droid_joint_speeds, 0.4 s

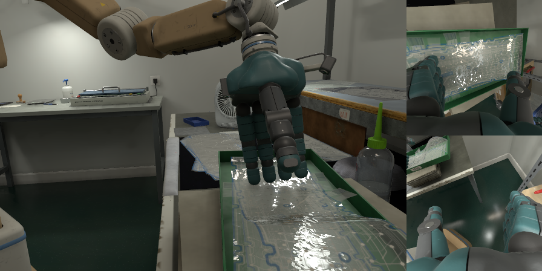R joints 12 38 93 68 -67 69, 594 -309 183, 52 51 -68, 49 -84 -25, 156, tips 0 -96 181, 43 93 184, 14 93 184, -14 93 184, -43 93 184. L joints 44 25 52 -139 76 -60, 731 311 151, 37 -27 -89, 47 -77 43, 156, tips 0 97 180, 43 -94 184, 14 -94 184, -14 -94 184, -43 -94 184. Torso joints 586. Camera 942 -116 314, -63 74 -24, 76 65 -3

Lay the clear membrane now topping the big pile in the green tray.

[0.00, 0.00, 0.00, 0.00, 0.00, 0.00, 0.00, 0.000, 0.000, 0.000, 0.000, 0.000, 0.000, 0.000, 0.000, 0.000, 0.000, 0.000, 0.000, 0.000, 0.000, 0.000, -0.17, 0.13, 0.22, 0.12, 0.07, 0.00, 0.00, 0.000, 0.000, 0.000, 0.000, 0.000, 0.000, 0.000, 0.000, 0.000, 0.000, 0.000, 0.000, 0.000, 0.003, -0.001, 0.000]
